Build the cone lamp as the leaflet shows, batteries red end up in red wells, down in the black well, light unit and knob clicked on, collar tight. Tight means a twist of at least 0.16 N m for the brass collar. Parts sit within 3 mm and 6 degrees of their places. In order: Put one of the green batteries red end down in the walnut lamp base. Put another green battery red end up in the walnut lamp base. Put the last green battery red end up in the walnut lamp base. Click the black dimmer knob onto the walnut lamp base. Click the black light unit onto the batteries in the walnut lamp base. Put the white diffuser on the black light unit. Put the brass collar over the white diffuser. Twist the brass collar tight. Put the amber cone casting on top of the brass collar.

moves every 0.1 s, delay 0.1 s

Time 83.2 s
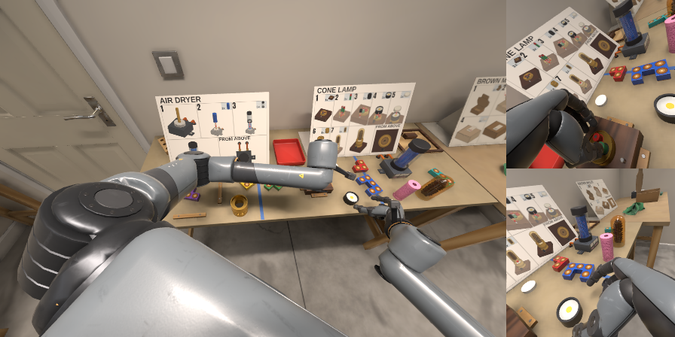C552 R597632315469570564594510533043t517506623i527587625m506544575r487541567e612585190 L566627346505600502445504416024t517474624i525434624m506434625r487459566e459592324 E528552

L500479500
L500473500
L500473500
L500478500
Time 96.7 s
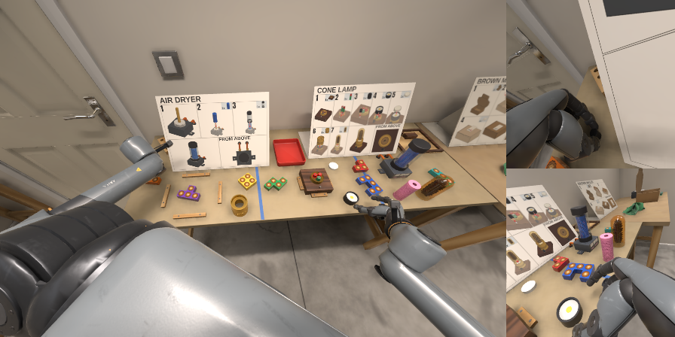C552 R597632315469570564594510533043t517506623i527587625m506544575r487541567e612585190 L400641365507600503568497427001t515466623i525441625m506456570r487459562e386581259 E528552

hold
Lt503490497i499510496m500500497r500499497
L501500500
Lm500500497r500499498
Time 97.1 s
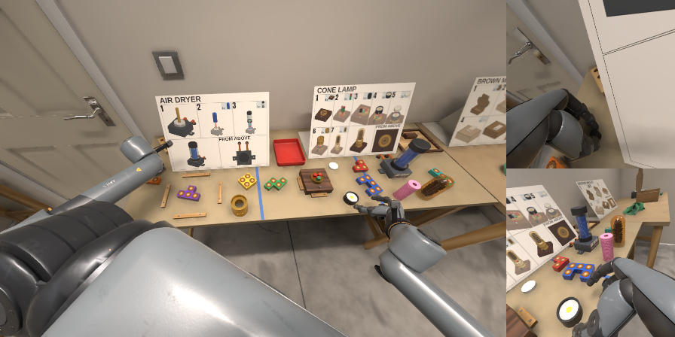C552 R597632315469570564594510533043t517506623i527587625m506544575r487541567e612585190 L401641365507600503568497427001t515466623i525441625m506456566r487459558e386581259 E528552

hold
hold
L500493500t504490497m500499499r500499499
L500484500
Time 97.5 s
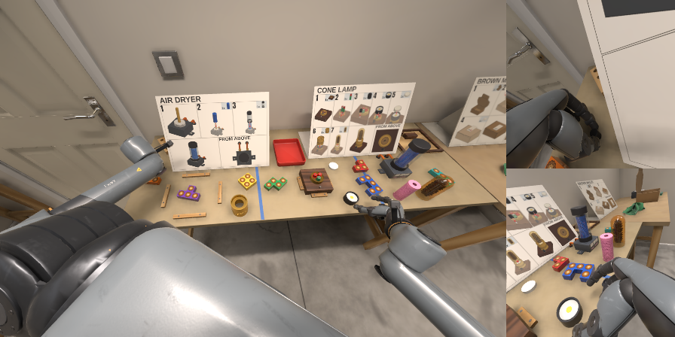C552 R597632315469570564594510533043t517506623i527587625m506544575r487541567e612585190 L401640365507600503568497427001t516466623i525441625m506456564r487458557e386580259 E528552

L499472499501501500500
L499460497502503499500
L502453495502505498500e494484489
L506449495502509497500e494484487
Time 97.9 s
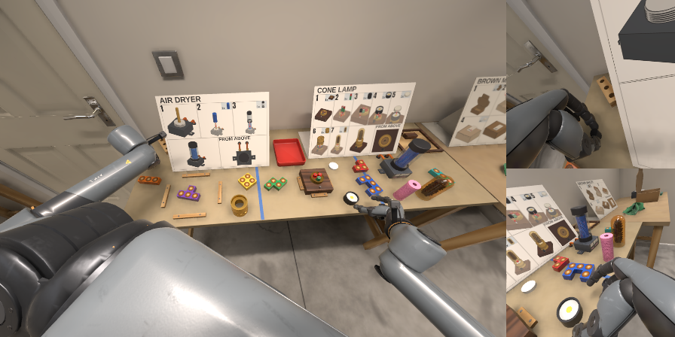C552 R597632315469570564594510533043t517506623i527587625m506544575r487541567e612585190 L401625364509600505565498424001t517466623i525441625m506455563r486457556e384576256 E528552

L514452496503512495500e497490489
L523458498504515494500e502504491
L531466501504516493500e505513498
L537475503504517493500
